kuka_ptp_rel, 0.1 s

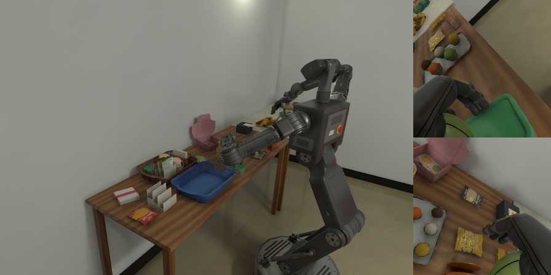R joints -21 127 21 128 79 -45 68, 434 -269 314, 0 0 -100, 100 0 0, 96, tips 15 -12 123, 21 106 124, 4 106 125, -13 107 122, -28 104 102. L joints 44 53 -63 103 87 -56 -44, 417 163 71, 1 0 -100, -17 99 0, 47, tips 15 -17 125, 24 -79 126, 6 -79 126, -10 -40 66, -21 -39 60. Torso joints 464. Base. Camera -585 1319 830, 70 -62 -36, -66 -75 2

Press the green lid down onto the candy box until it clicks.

L: GRIP(48.3)
